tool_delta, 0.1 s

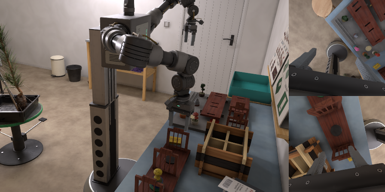R 174 538 914, 1 100 -1, -85 1 53, 64. L 323 307 1663, 0 100 0, 21 0 -98, 110. Base. Camera 732, 2 40 92, 100 -4 0

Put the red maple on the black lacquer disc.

R441505494499500489500 L501500500500500500500 B500500500
